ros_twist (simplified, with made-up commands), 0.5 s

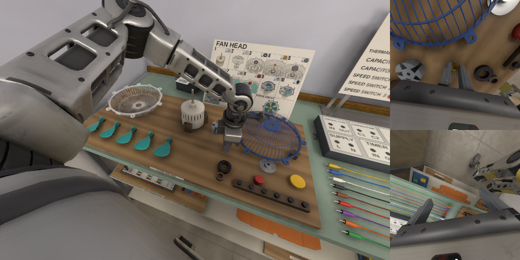R 206 -365 258, 0 0 -100, -76 65 0, 110. L 443 115 45, 1 0 -100, -91 -40 -1, 17. Base. Head 32 47. Camera 107 42 476, 58 36 -73, 53 -85 0

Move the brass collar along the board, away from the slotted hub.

right_twist: {linear: {x: 0.000, y: 0.000, z: 0.000}, angular: {x: 0.00, y: 0.00, z: 0.00}}
right_gripper: {position: 0.110}
left_twist: {linear: {x: -0.005, y: -0.002, z: -0.020}, angular: {x: 0.00, y: 0.00, z: 0.00}}
left_gripper: {position: 0.000}
cmd_vel: {linear: {x: 0.000, y: 0.000}, angular: {z: 0.000}}
head: {pan: 0.00, tilt: 0.00}
